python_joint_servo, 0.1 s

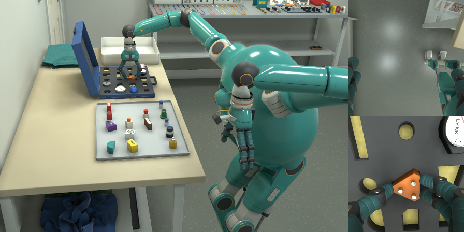R joints 65 108 -62 83 -71 75 2, 407 -609 41, -1 0 -100, -99 15 1, 35, tips 0 -26 146, 12 26 147, -12 26 146. L joints 73 128 -39 120 -57 90 -67, 325 425 211, 1 0 -100, 0 -100 0, 126, tips 0 75 145, 12 -74 147, -12 -74 147. Torso joints 419. Base. Camera 812 1285 827, -29 -84 -46, -95 31 4
right.servo_j([1.135, 1.893, -1.075, 1.453, -1.231, 1.302, 0.038])
right.gripper.move(0.035)
right.move_thumb(0.000, -0.026, 0.146)
right.move_index(0.012, 0.026, 0.147)
right.move_middle(-0.012, 0.026, 0.146)
left.servo_j([1.274, 2.241, -0.676, 2.091, -0.987, 1.571, -1.172])
left.gripper.move(0.126)
left.move_thumb(0.000, 0.075, 0.145)
left.move_index(0.012, -0.074, 0.147)
left.move_middle(-0.012, -0.074, 0.147)
torso.move(0.419)
base.move(0.000, 0.000, 0.000)

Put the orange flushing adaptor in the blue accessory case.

right.servo_j([1.135, 1.892, -1.075, 1.452, -1.231, 1.303, 0.037])
right.gripper.move(0.037)
right.move_thumb(0.000, -0.027, 0.146)
right.move_index(0.012, 0.028, 0.147)
right.move_middle(-0.012, 0.028, 0.147)
left.servo_j([1.274, 2.240, -0.675, 2.090, -0.987, 1.572, -1.171])
